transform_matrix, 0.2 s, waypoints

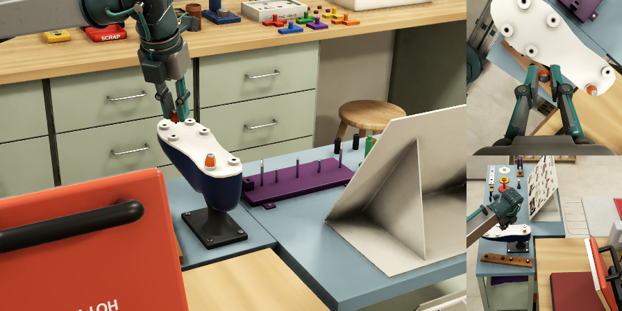R 631 -600 218, 24 20 -95, 63 -78 -1, 16. Base. Camera 215 -1620 667, 41 80 -44, 89 -46 1
matrix: 0.742 0.627 0.237 0.631 0.595 -0.779 0.198 -0.600 0.309 -0.006 -0.951 0.218; gripper: 0.016
base: 0.000 0.000 0.000

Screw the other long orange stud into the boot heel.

matrix: 0.425 0.894 0.142 0.673 0.850 -0.449 0.276 -0.665 0.311 0.004 -0.951 0.218; gripper: 0.000
